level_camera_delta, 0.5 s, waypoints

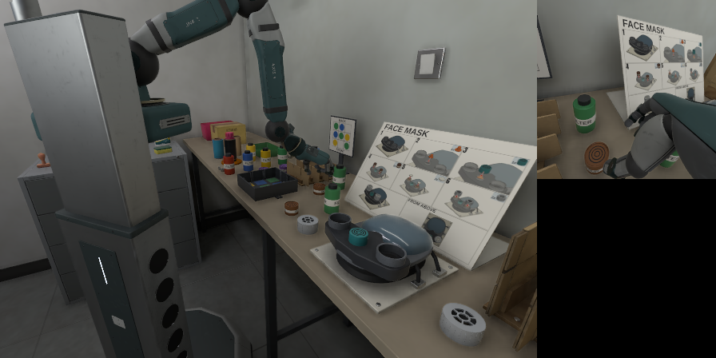R 173 324 896, 19 86 47, 93 0 -38, 40, tips 15 9 124, 15 84 125, 6 44 74. Base. Camera 420, -1 36 93, 100 3 0

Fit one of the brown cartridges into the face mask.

R510566537500493500501t500500500i500500500m500500500 B500500500
